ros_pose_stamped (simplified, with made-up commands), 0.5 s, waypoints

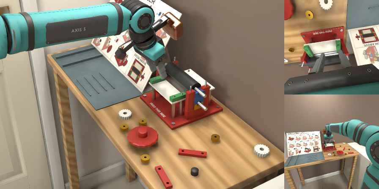R 685 -10 134, 37 -1 -93, 3 100 0, 41. Base. Camera -30 -902 837, 49 66 -57, 81 -59 0
pose: {position: {x: 0.6846, y: -0.0105, z: 0.1338}, orientation: {x: 0.012, y: 0.982, z: -0.004, w: 0.187}}
gripper: {position: 0.0413}
base: {forward: 0.0000, left: 0.0000, turn_left: 0.000}

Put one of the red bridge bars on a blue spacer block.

pose: {position: {x: 0.6477, y: -0.1565, z: 0.1091}, orientation: {x: -0.219, y: 0.973, z: 0.014, w: 0.075}}
gripper: {position: 0.0763}
base: {forward: 0.0000, left: -0.0002, turn_left: 0.000}
